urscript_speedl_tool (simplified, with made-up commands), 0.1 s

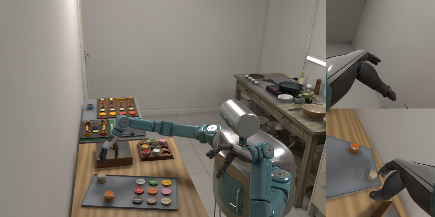R -269 940 1520, 1 100 0, -73 1 -69, 60, tips 15 10 124, 24 84 126, 7 85 125. L 195 591 930, -76 46 -47, 38 89 27, 96, tips 15 12 123, 21 -106 124, 4 -106 125. Base. Camera 1059, 1 38 92, 100 -3 0

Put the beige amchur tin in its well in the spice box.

right: speedl(in_tool([0.025, 0.163, 0.067, -0.03, 0.00, 0.11]), a=5)
right: rq_move(97)
right: set_thumb([0.000, 0.000, 0.000])
right: set_index([0.000, 0.000, 0.000])
right: set_middle([0.000, 0.000, 0.000])
left: speedl(in_tool([0.000, 0.000, 0.000, 0.00, 0.00, 0.00]), a=5)
left: rq_move(0)
left: set_thumb([0.000, 0.000, 0.000])
left: set_index([0.000, 0.000, 0.000])
left: set_middle([0.000, 0.000, 0.000])
set_base([0.000, 0.000, 0.00])
